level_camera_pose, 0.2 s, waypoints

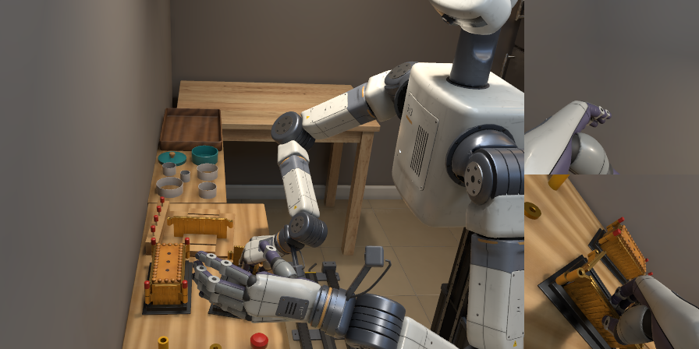R 35 887 1108, -4 94 34, -100 -6 3, 0, tips 17 45 123, 23 59 124, 5 58 126, -12 56 121, -27 63 109. L -12 479 643, -61 -3 79, 78 19 60, 96, tips 15 12 123, 21 -106 124, 4 -106 125, -13 -107 122, -28 -104 102. Base. Camera 953, 3 47 88, 100 -6 0
R509722527496594534400494503000t500500500i500500500m500500500r500500500l500500500 L497620411439497579578519560096t500500500i500500500m500500500r500500500l500500500 B500500500

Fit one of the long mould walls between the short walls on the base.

Rm500501500r500501501l500501500
